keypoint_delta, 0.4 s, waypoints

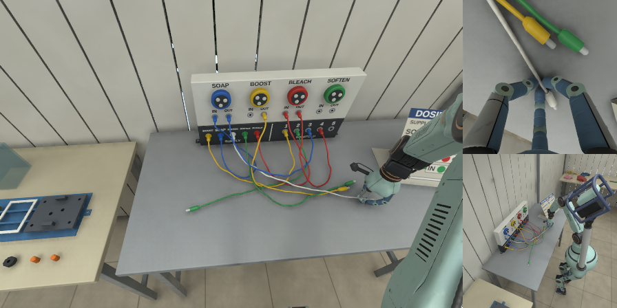R 477 660 366, 0 100 1, 93 0 36, 10, tips 0 -11 147, 11 7 147, -12 7 147. Base. Head -6 49. Camera 676, 0 75 66, 100 0 0

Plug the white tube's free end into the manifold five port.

R502501499510500504492500497t500502500i498499500m507495500 B500500500
